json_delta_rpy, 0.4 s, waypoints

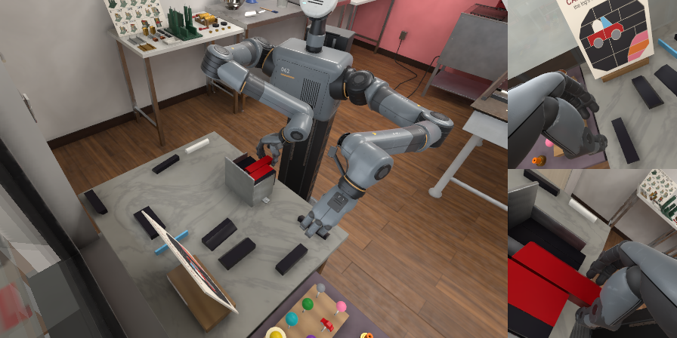R 354 9 102, 5 0 -100, -27 -96 -2, 46, tips 16 15 124, 26 78 125, 6 78 124, -13 40 66. L 631 298 231, -16 -20 -97, -98 15 13, 35, tips 16 -21 124, 26 -73 124, 6 -72 125, -13 -41 67. Base. Camera 1123 376 854, -63 -35 -69, -53 85 6

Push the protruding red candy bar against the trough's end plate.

{"right": {"position": {"x": -35.7, "y": 12.2, "z": 0.1}, "rotation": {"roll": -2.4, "pitch": -9.0, "yaw": 0.2}, "grip": 0.49, "thumb": {"thumb_x": 0.0, "thumb_y": 0.1, "thumb_z": 0.0}, "index": {"index_x": -0.4, "index_y": 0.6, "index_z": 0.0}, "middle": {"middle_x": 0.0, "middle_y": 0.7, "middle_z": -0.1}, "ring": {"ring_x": -0.3, "ring_y": 0.2, "ring_z": -0.7}}, "left": {"position": {"x": -0.4, "y": 0.3, "z": 0.2}, "thumb": {"thumb_x": 0.1, "thumb_y": 0.0, "thumb_z": 0.0}, "index": {"index_x": -0.1, "index_y": 0.0, "index_z": 0.0}, "middle": {"middle_x": 0.0, "middle_y": -0.5, "middle_z": -0.1}, "ring": {"ring_x": -0.2, "ring_y": 0.1, "ring_z": -0.5}}}
